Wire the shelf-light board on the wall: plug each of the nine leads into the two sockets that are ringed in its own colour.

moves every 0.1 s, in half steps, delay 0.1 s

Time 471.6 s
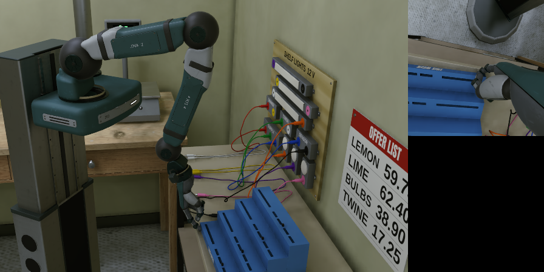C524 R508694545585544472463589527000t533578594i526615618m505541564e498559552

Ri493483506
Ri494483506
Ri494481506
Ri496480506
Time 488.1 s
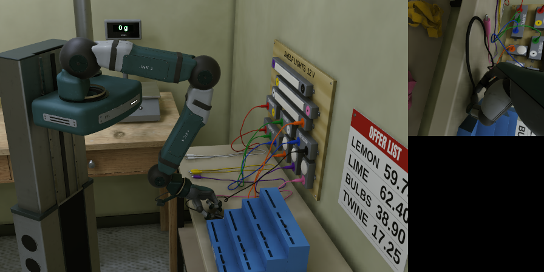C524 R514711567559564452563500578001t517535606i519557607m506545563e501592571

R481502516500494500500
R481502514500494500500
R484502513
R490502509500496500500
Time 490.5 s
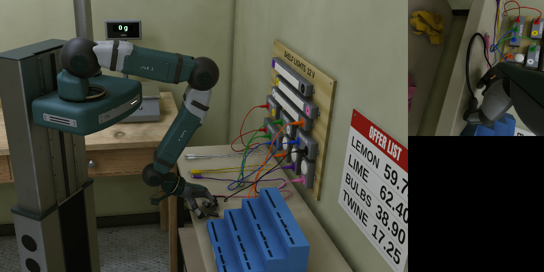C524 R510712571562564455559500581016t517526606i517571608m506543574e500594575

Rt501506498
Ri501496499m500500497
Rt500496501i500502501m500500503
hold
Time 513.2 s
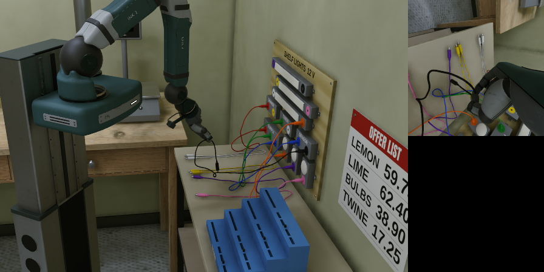C524 R510669620571567477488543589000t518539606i519549608m507545563e473531603

hold
R490518503500498500500
R483534504500494500500
R484544498499496497500
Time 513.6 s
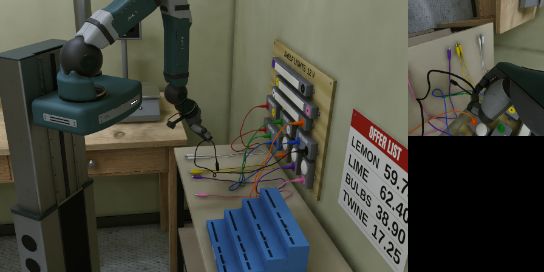C524 R509671620571567478487543589000t518539606i519549608m507545563e474535605

R487546488
R493544475501502498500
R499540465501506496500
R505536457501510496500
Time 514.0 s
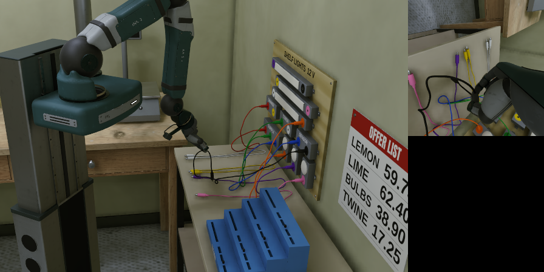C524 R507680617573565478488543589000t518539606i519549608m507545563e479544607

R506534453501512498500
R509532450503514499500
R510534448503514499500
R510534448501514498500
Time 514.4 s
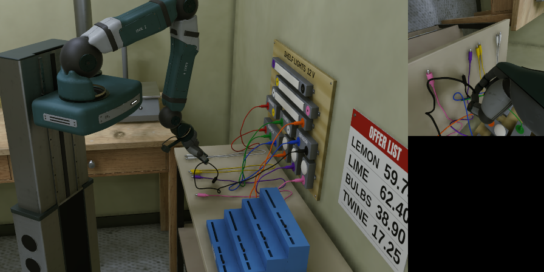C524 R508688607571564472497542591000t518539606i519549608m507545563e486553603

R509534450501514498500
R511534452503514497500
R512536455503514497500
R511534457503514497500
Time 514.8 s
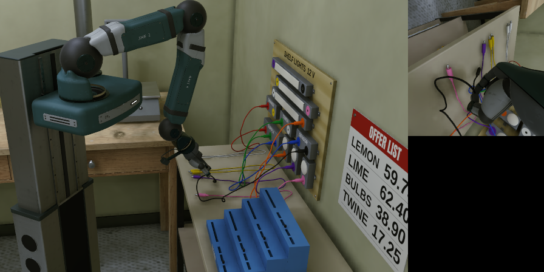C524 R510695597569564466507541591000t518539606i519549608m507545563e492562597

R510534459503514497500
R510534463503514497500
R509532467505514498500
R507528473506514496500
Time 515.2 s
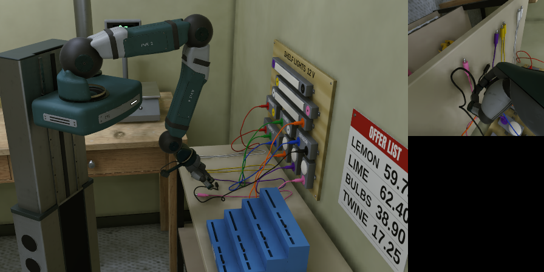C524 R513702589567563461517539591000t518539606i519549608m507545563e496570591

R506524479506512496500
R503514488
hold
R500500500
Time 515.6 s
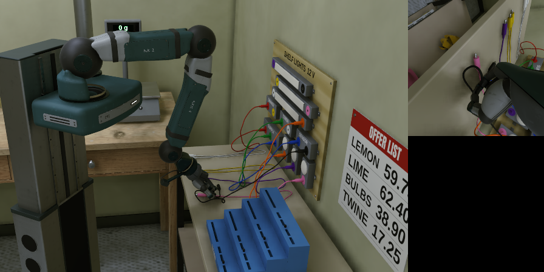C524 R513706586565563458523535591000t518539606i519549608m507545563e497574589

hold
hold
hold
R500498500t501508496i502493495
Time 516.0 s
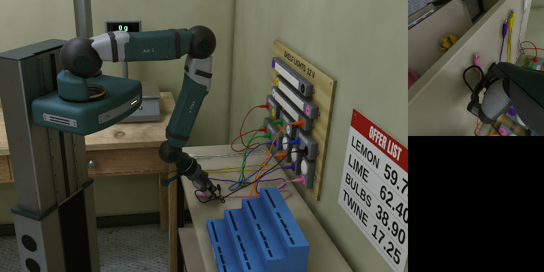C524 R513706586565563458523535591000t518539606i519549608m507545563e497575589

R500496500t500502498i500500498m500500502
R500496500t500492500i499512500m500499504
R501496498t499487501i498518501m499500507
R500496500t500486502i498518501m499499506
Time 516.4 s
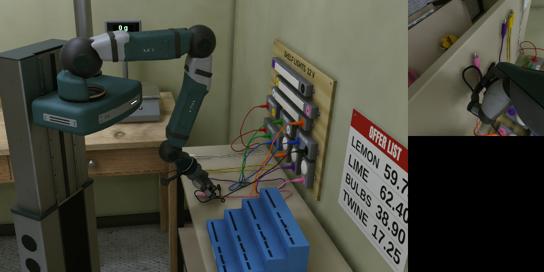C524 R513705586565563458523535591000t518535605i519555607m507544566e497574589

R500496500i499510500m500500506
R498496499t500497500m500500505
R498494499
R490480504500498500500m500500502
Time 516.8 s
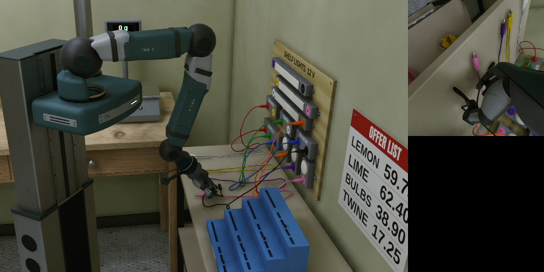C524 R513705586565563458523535591017t517525607i517569607m506544573e497573589

R480466511500496500500
R475454520502494501500
R476450523506498502500
R486458524519514507500
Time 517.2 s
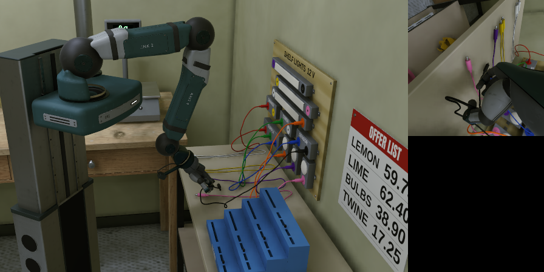C524 R509697589566564461521535592016t517525607i517569607m506544574e495565592

R500472526531530515500
R512486524537542519500
R518494525539548520500
R521498523542550519500i500499500
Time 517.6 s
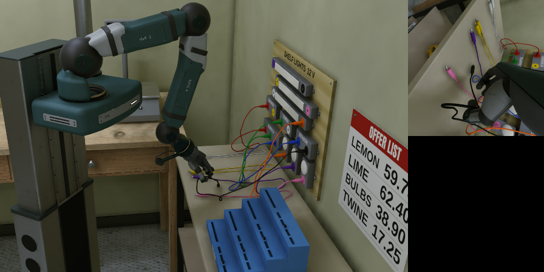C524 R509693594550579463539518590016t517525607i517569607m506544574e492557593

R519498523542550519500
R519498523541552521500
R519500523539552520500
R518502525539552520500
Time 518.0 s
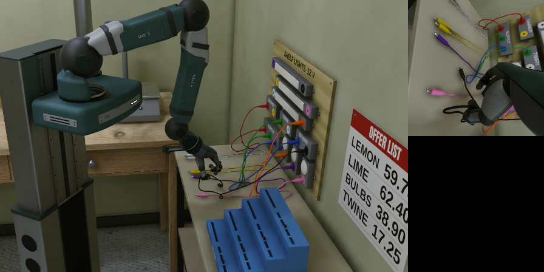C524 R512693599525593475568502573016t517525607i517568607m506544574e492554592

R520506525540552518500
R519518527540552518500
R518532529539552520500
R516542530536546519500
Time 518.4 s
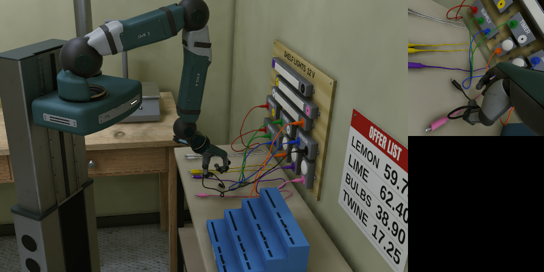C524 R515696605506600497590496543016t517525607i517568607m506544574e493557593

R515544528531540515500
R509534521522528509500
R506520513513518505500
R502508505506508502500
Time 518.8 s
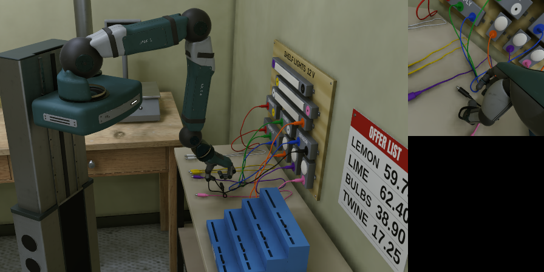C524 R518704611498599516598499519016t517525607i517568607m506544574e494565595

hold
R500500500500500500500
hold
hold
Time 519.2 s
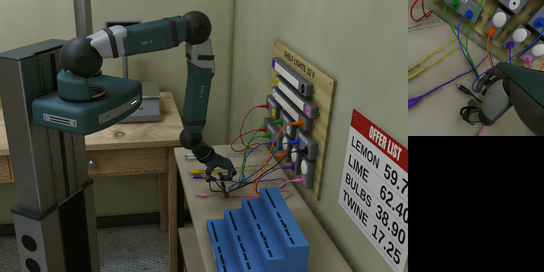C524 R518704612497598517599500517016t517525607i517568607m506544574e494565595

hold
hold
R501500498t499494500i499508500
R501500496t498486507i498518511
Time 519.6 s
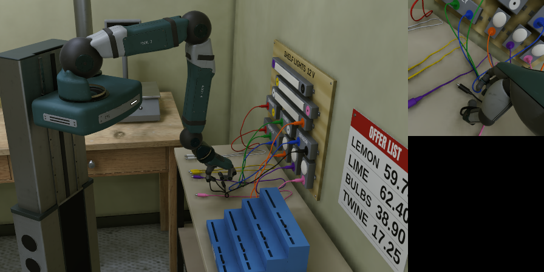C524 R518704612497598517599500517018t517524607i517569607m506544574e494565595

R502498494498498499500t499482515i498523518
R502498494496496499500t500482516
R503498493t502489511
R503498493496498500500t500494504
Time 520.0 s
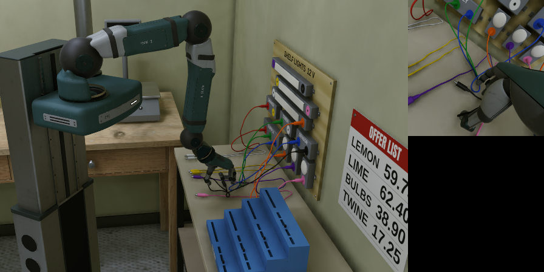C524 R518704610498599515598500518050t517503623i515593625m506544574e494565594

R505496493496496500500t500497501
R506496491496496499500t499499500
R506496491496496499500t499500500
R504498491496496499500t499500500
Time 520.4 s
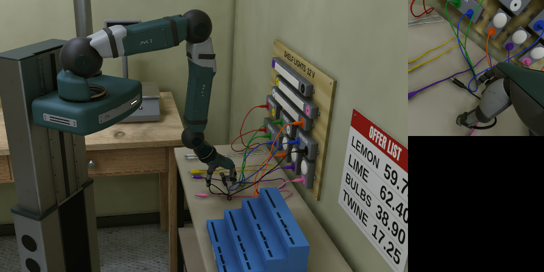C524 R519704609498599512598500521052t516501624i515593625m506544574e494564593

R506498491496496500500
R504498491496496500500
R503496493496496499500
R503498493496496499500
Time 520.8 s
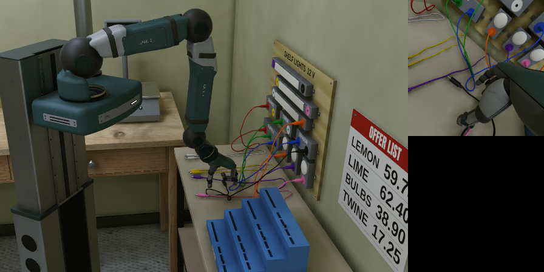C524 R520703607498600509597500523052t515501624i515593625m506544574e495563592

R503498493
R502500494498498499500
R501500496498498499500
hold
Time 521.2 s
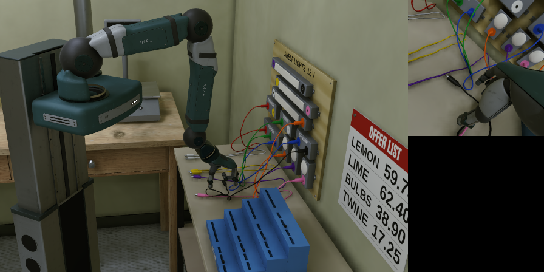C524 R521703606498600507597500525052t515501624i515593625m506544574e495563591

R501498498
hold
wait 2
R499494508500498500500t500505497i500492492
R497488518500496500500t500510491i500488486
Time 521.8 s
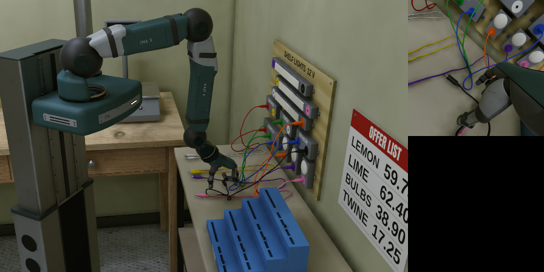C524 R521703606498600507597500525049t515502624i515590625m506544574e495562591

R498486525500496500500t501513483i501488483
R501490529502496501500t500510485i501490489
R505496530504498501500t500510490i501490495
R507502531506500502500t501510496i501491499
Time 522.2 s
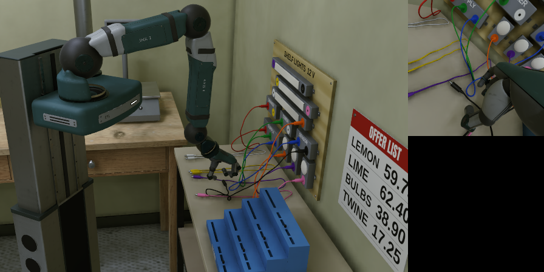C524 R521700612498600508596500528027t516517608i516574608m506544574e493560595

R507506531506502502500t501509499
R508506529506502502500t500502500
R508510527506502502500
R506514524t500499500
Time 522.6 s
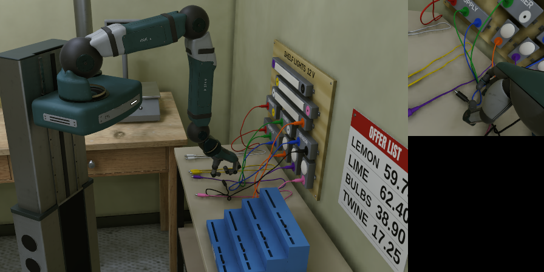C524 R523702618496599512596501527018t516523607i517568608m506544574e492562598

R503518514t500499499i500499499
R500520506502500501500t501502499i501496499m500500499
Rt500501499i500498499m499500500
R500504500t501505499i501496499m500500498
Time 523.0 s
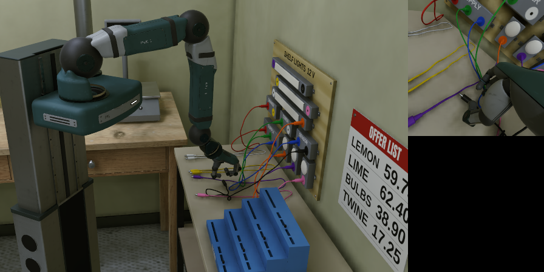C524 R523705620496599513597501526016t517524606i518566607m506544574e492566599

Rt500502501i499502501m500500501
Rt500501501m500500501
R498504499
R498522499501500498500i500501500
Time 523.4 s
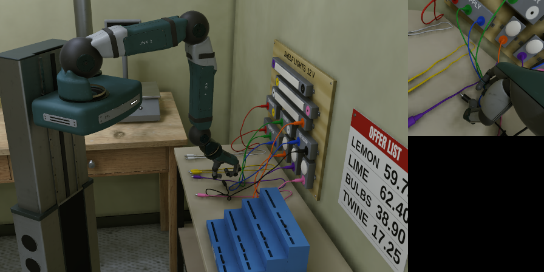C524 R523706620496599513596501526015t517526607i517568608m506543574e492566599

R498538499
R501538498
R501526498
hold
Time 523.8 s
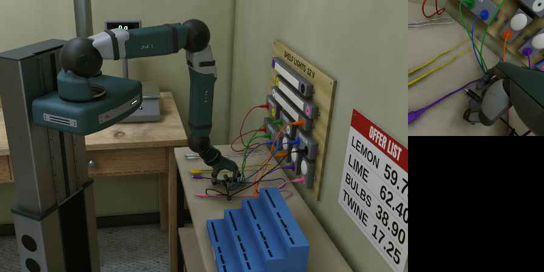C524 R523713620496599513597500526015t517526607i517568608m506544574e493573599

R498502499
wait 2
Rt501505500i501495500
hold
Ri500495500
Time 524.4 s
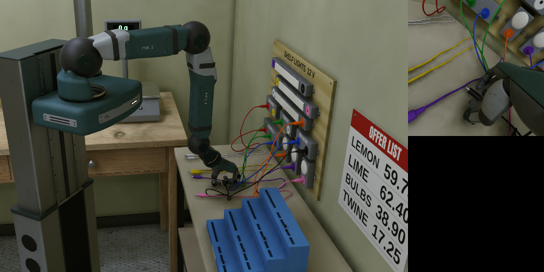C524 R523713620497599513597500526012t517528607i518566608m506544574e493573599

Ri500495500
Rt500501500i500495500
Rt500502500i501495500
Rt500503500i501495500
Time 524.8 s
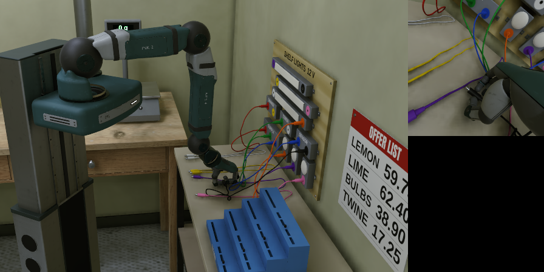C524 R523713620497599513597500526006t518531607i518560608m506543574e493573599

Rt500504500i501495500
Ri500495500
Rt500500499i500498499
Rt501503497i501496497m500500498
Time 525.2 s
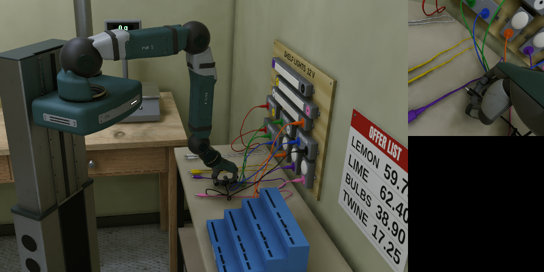C524 R523713620497599513597500526001t518533607i519556609m506543574e493573599

Rt501507495i502493495m500500497
Rt501508495m500500497
R500500500t500508497i501492496m500500497
Rm500500497
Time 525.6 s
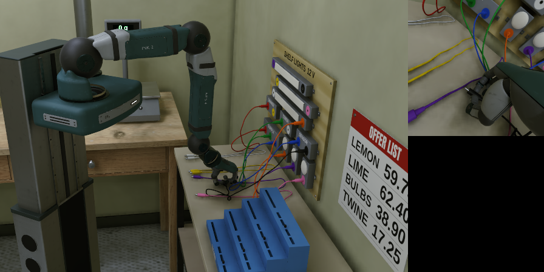C524 R523713620497599513597500526000t518535605i520556607m506544571e493573599

Rm500500497
Rt501508497m500500497
R498498499503502499500
R494486498507508499500i501492495m500500497
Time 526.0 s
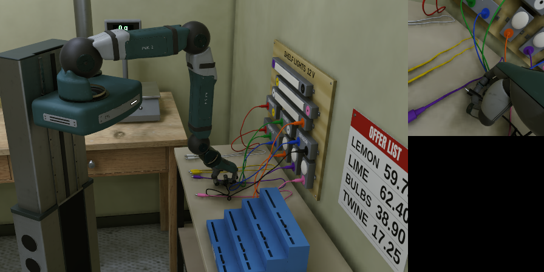C524 R523713620497599513597500526000t517535606i519555608m506544568e493573599

R487476495513516499500
R475480492525528502500m500500497
R467492491536540502500
R461502489545544501500
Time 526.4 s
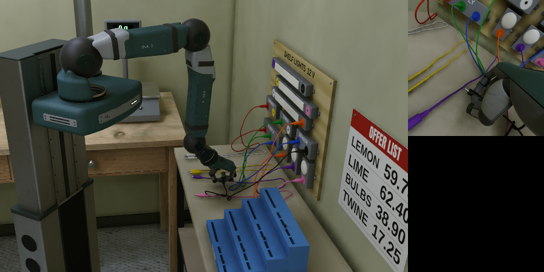C524 R519709619499596527599498511000t517535606i519555608m506544565e493573599

R463504490545542501500m500501498
R471510493539534500500
R481514499532524500500
R493516506530520495500
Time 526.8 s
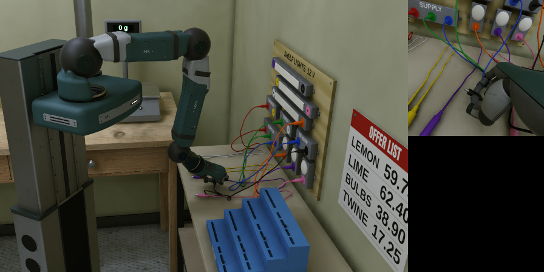C524 R513710618510585552599499483000t517535606i519555608m506545563e494582600

R501516509531518493500
R502514505526514493500
R502510501519510495500
hold
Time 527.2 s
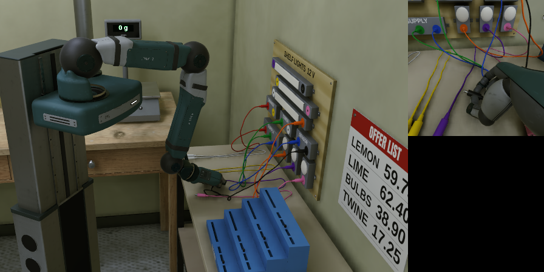C524 R513712620520573566596500472000t518535606i519555608m506545562e493591600

R500504500503502499500
hold
hold
R500502500
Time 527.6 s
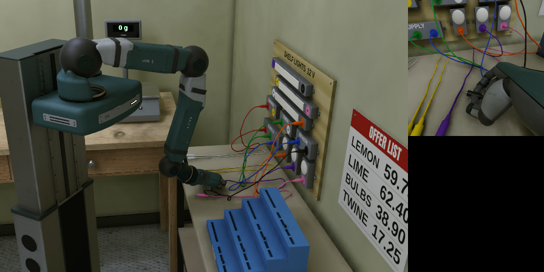C524 R514712620521570568595500470001t518534606i519556608m506545562e493592600

Rt502514492i503486491m500500501
Rt503522486i505480485
Rt503523485i505478483
Rt503524485
